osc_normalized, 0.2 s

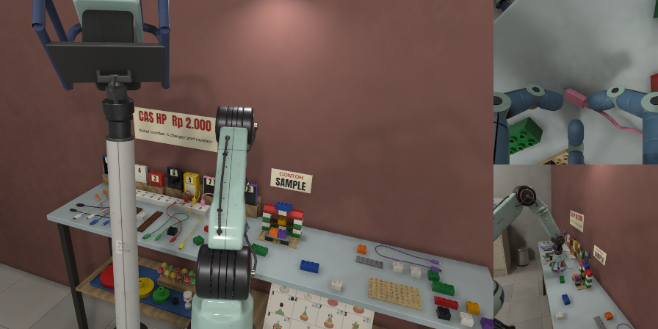R 459 61 21, 4 1 -100, 97 22 4, 30, tips 0 -23 132, 20 12 132, -20 12 133. Base. Camera -654 -125 829, 91 12 -39, 14 -99 4

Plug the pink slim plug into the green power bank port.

[0.042, 0.001, 0.146, 0.000, 0.000, 0.000, 0.58, 0.000, 0.000, 0.000, 0.000, 0.000, 0.000, 0.000, 0.000, 0.000, 0.000, 0.000, 0.000]
